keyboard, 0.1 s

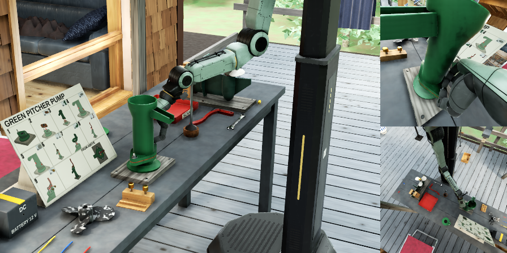R -131 903 2016, 5 97 -24, -98 -1 -22, 0, tips 23 41 128, 25 67 131, 8 53 76, -13 50 68. Base. Camera 1761, 0 38 92, 100 -1 0

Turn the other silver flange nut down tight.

> f2 e4
